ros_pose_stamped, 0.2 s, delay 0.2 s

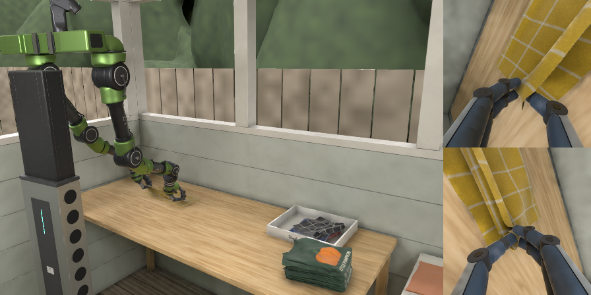R 554 -207 850, 67 -9 -74, 64 -45 63, 0, tips 0 -6 146, 12 1 147, -12 4 148. L 641 115 847, 65 -14 -74, -74 -31 -59, 0, tips 0 8 146, 12 -2 147, -12 -4 148. Base. Camera -1069 -1408 1659, 84 48 -25, 49 -87 -2
right_pose: {position: {x: 0.5544, y: -0.2074, z: 0.8502}, orientation: {x: 0.803, y: 0.475, z: 0.283, w: 0.223}}
right_gripper: {position: 0.0000}
right_thumb: {thumb_x: 0.0000, thumb_y: -0.0064, thumb_z: 0.1459}
right_index: {index_x: 0.0115, index_y: 0.0015, index_z: 0.1472}
right_middle: {middle_x: -0.0115, middle_y: 0.0041, middle_z: 0.1479}
left_pose: {position: {x: 0.6411, y: 0.1147, z: 0.8470}, orientation: {x: -0.742, y: 0.567, z: -0.323, w: 0.154}}
left_gripper: {position: 0.0000}
left_thumb: {thumb_x: 0.0000, thumb_y: 0.0084, thumb_z: 0.1465}
left_index: {index_x: 0.0115, index_y: -0.0025, index_z: 0.1471}
left_middle: {middle_x: -0.0115, middle_y: -0.0036, middle_z: 0.1476}
base: {forward: 0.0000, left: 0.0000, turn_left: 0.000}

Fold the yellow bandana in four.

right_pose: {position: {x: 0.5413, y: -0.2067, z: 0.8359}, orientation: {x: 0.802, y: 0.480, z: 0.277, w: 0.224}}
right_thumb: {thumb_x: 0.0000, thumb_y: 0.0043, thumb_z: 0.1409}
right_index: {index_x: 0.0115, index_y: -0.0065, index_z: 0.1435}
right_middle: {middle_x: -0.0115, middle_y: -0.0063, middle_z: 0.1432}
left_pose: {position: {x: 0.6308, y: 0.1153, z: 0.8361}, orientation: {x: -0.736, y: 0.575, z: -0.324, w: 0.155}}
left_thumb: {thumb_x: 0.0000, thumb_y: -0.0024, thumb_z: 0.1418}
left_index: {index_x: 0.0115, index_y: 0.0047, index_z: 0.1436}
left_middle: {middle_x: -0.0115, middle_y: 0.0054, middle_z: 0.1439}
base: {forward: -0.0001, left: -0.0002, turn_left: 0.000}
